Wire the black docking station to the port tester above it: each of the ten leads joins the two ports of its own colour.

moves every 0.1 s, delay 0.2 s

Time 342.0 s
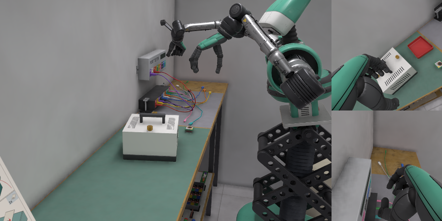C518 R506573727461589522550501586010t517529607i518565608m506544574r490540567l479539559e595529710 L536558556500600499596500474061t515491625i521415626m504415625r488414622l473413610e598559490

hold
hold
hold
hold
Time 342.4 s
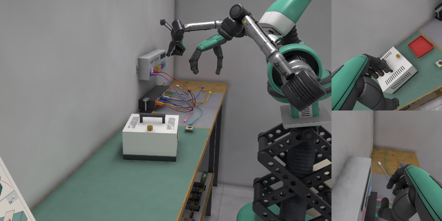C518 R506573725461589523550500586010t517529607i518565608m506544574r490540567l479539559e595529710 L536558554500600500596500474061t515491625i521415626m504415625r488414622l473413610e598559490

hold
hold
hold
R504503503500502500500
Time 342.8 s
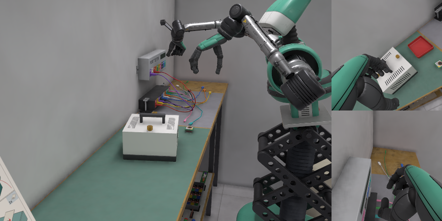C518 R506573726461589523550500586010t517529607i518565608m506544574r490540567l479539559e595529710 L536558554500600500596500474061t515491625i521415626m504415625r488414622l473413610e598559490

R508506507500505500500
R514512513500509500500
R520517519500513500500
R525521524500516500500
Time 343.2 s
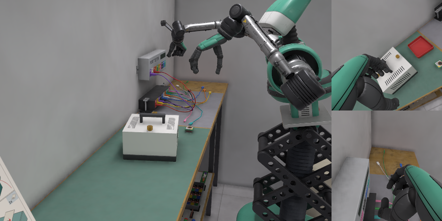C518 R508574728462589525554500584010t517529607i518565608m506544574r490540567l479539559e595530712 L536558554500600500596500474061t515491625i521415626m504415625r488414622l473413610e598559490

R527523526500518500500
R528524527500519500500
R529525527500519500500
R529525527499519500500
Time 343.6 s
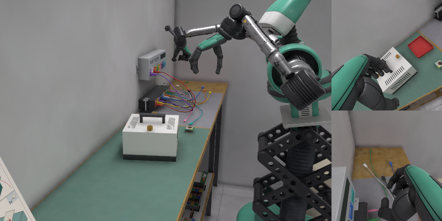C518 R519584738468589533573500569010t517529607i518565608m506544574r490540567l479539559e598534717 L536558554500600500596500474061t515491625i521415626m504415625r488414622l473413610e598559490

R528526526499519500500
R528526526500518500500
R528526527500518499500
R528526527500519499500
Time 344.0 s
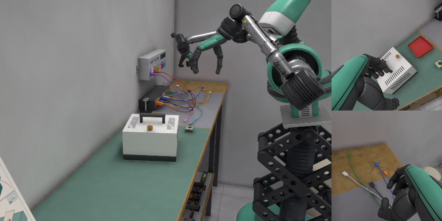C518 R531594749478589540588501547010t517529607i518565608m506544574r490540567l479539559e601539722 L536558554500600500596500474061t515491625i521415626m504415625r488414622l473413610e598559490

R528527527500519500500
R528529527500518500500
R528529527500518500500
R528529526500519500500
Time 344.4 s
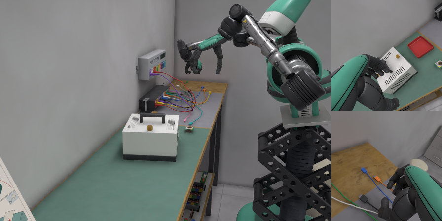C518 R543606761490589544598500521010t517529607i518565608m506544574r490540567l479539559e604546726 L536558554500600500596500474061t515491625i521415626m504415625r488414622l473413610e598559490

R527529526500518500500
R521531523500515500500
R514530518500512500500
R505525510500507500500
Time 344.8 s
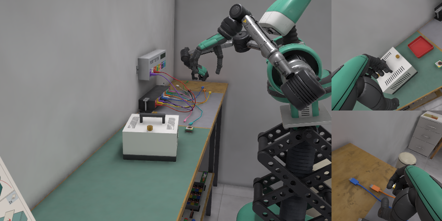C518 R555618772502589545600500495010t517529607i518565608m506544574r490540567l479539559e604554728 L536558554500600500596500474061t515491625i521415626m504415625r488414622l473413610e598559490

R499517505
R498508501
hold
hold
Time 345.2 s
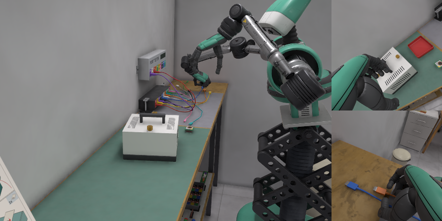C518 R557628776506589545599500487010t517529607i518565608m506544574r490540567l479539559e601560725 L536558554500600500596500474061t515491625i521415626m504415625r488414622l473413610e598559490

hold
R502502499500500501500t500503500i500497500
R505505498501500502500t500503499i500497499r500500499
R510509496501500504500t501508496i501492496m500500497r500500497l500500498
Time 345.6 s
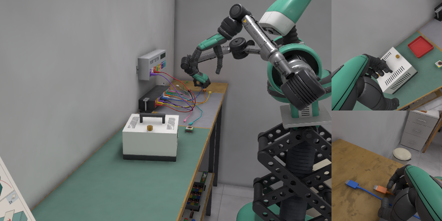C518 R558628775506589545599500487010t517529607i518565608m506544574r490540567l479539559e601560726 L536558554500600500596500474061t515491625i521415626m504415625r488414622l473413610e598559490

R513512495500500504500t500502499i500499499m499500500r500500499l501500500e517494512
R510513497500500503500t501504498i501495498m500500499r500500499l500500499
R504511498t500497502i500502502m500500502r500500501l500500501
R501509499t500499500i500498500m500500501
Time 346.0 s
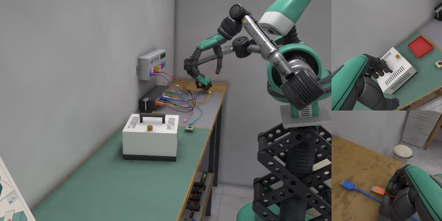C518 R561632774502589546599505487002t518534605i518560606m506543573r490540565l479539559e607558730 L536558554500600500596500474061t515491625i521415626m504415625r488414622l473413610e598559490

R500507499t499498502i499502502r500500501
R500504500
Rt500500501
hold
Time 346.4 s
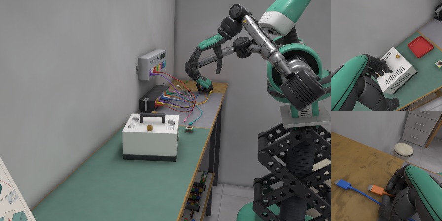C518 R562636773501589546599505487003t517533606i518560607m506543574r490540566l479539559e607559730 L536558554500600500596500474061t515491625i521415626m504415625r488414622l473413610e598559490

hold
Ri500502501
Rt500503500i500499501
Rt500505500i500496501
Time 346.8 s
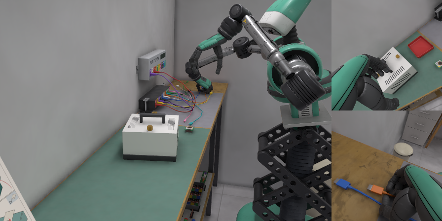C518 R562636773501589546599505487003t518533607i518560607m506543574r490540566l479539559e607559730 L536558554500600500596500474061t515491625i521415626m504415625r488414622l473413610e598559490

Ri500496501
Ri500496501
Rt500502500i501495500
hold
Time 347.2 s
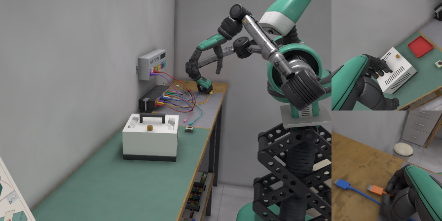C518 R562636773501589546599505487000t518538607i519556608m506543574r490540566l479539559e607559730 L536558554500600500596500474061t515491625i521415626m504415625r488414622l473413610e598559490

Rt500502500i500499500
Rt500500499i500499499
Rt500503498i500496498m500500498r500501499l500500499
Rm500500497r500500497l501500498
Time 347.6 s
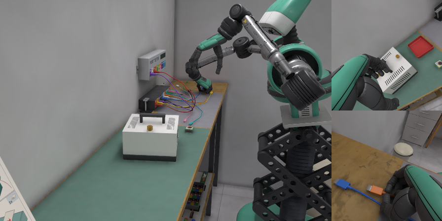C518 R562636774501589546599505487000t518538607i519554608m506543574r490540566l479539559e607559730 L536558554500600500596500474061t515491625i521415626m504415625r488414622l473413610e598559490

Rm500500497l501500497
Rt501504498i501496498m500500497r500500497
Rt501505497i501495498m500500497r500500497l500500498
Rt501506497i501495497m500500497r500500497l500500498
Ri501494497m500500497r500500497l500501498
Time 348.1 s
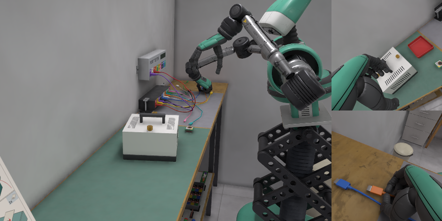C518 R562636774501589546599506487000t518538606i519553608m506543570r490540562l479539556e607559730 L536558554500600500596500474061t515491625i521415626m504415625r488414622l473413610e598559490

Rm500500497r500500497l501501498
Rm500500497l501501498
Rm500500497r500501498l500501498
hold
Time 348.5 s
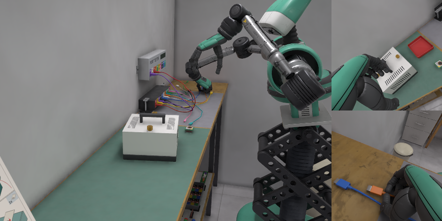C518 R562636774501589546599506487000t518538607i519553608m506544566r490540559l479540553e607559730 L536558554500600500596500474061t515491625i521415626m504415625r488414622l473413610e598559490

R500498500m500501498r500501498l500501498
R500495500
R500491501i501495497m500501498r499501499l500501499
R501489500t500504498i500497498m500501499r499502500
R500489500t500503498m500500501r499501501l500500501
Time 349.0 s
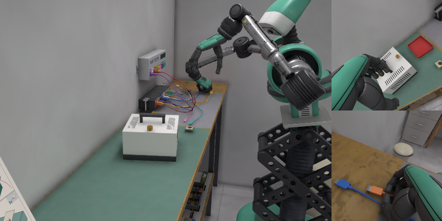C518 R562635774501589546599505487000t518538607i519553608m506544564r491541557l479541551e607558730 L536558554500600500596500474061t515491625i521415626m504415625r488414622l473413610e598559490

R500491500m500499503r500500502l500499502
hold
Rm500500502
hold
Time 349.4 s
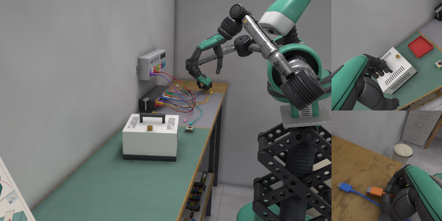C518 R562631774501589546599506487000t517538606i519553608m506544565r490542558l478541552e608557731 L536558554500600500596500474061t515491625i521415626m504415625r488414622l473413610e598559490

hold
R500502500497498500500
R500504500493496499500
R500507501489494498500
R500510502488493497500
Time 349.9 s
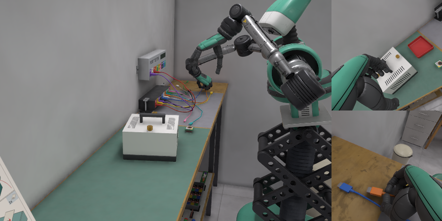C518 R562631774500590543599505489000t517538606i519553608m506544566r490542558l478541553e609557731 L536558554500600500596500474061t515491625i521415626m504415625r488414622l473413610e598559490

R500510501491495498500
R499508500495497499500
R500505500
R500502500
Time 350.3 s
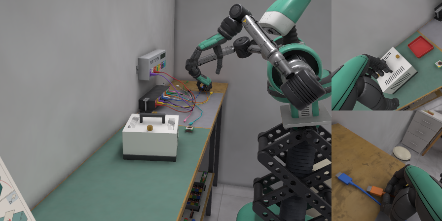C518 R562635773501595530600501496000t517538606i519553608m506544566r490542558l478541553e607560730 L536558554500600500596500474061t515491625i521415626m504415625r488414622l473413610e598559490

hold
Rm500500501r500500501l501500501
Rt501504499i501496499
Rt500502499i500499499m500500502r500500502l501500502
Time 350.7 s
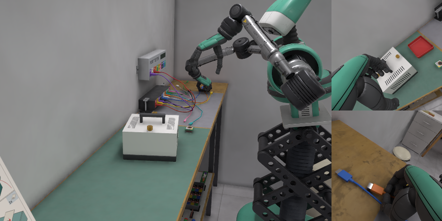C518 R562636773500596529600501497000t518538606i519553607m506544566r490542558l478541553e607560730 L536558554500600500596500474061t515491625i521415626m504415625r488414622l473413610e598559490

Rt500498500i499504500m500499505r500498503l501498503
Rt500495500i499507500m500500504r500498504l500499503
Ri499507501m500501504r500498504
Rt500495501i499507501m500500502r500500502l500500502
Rt500496501m500500502r500500502
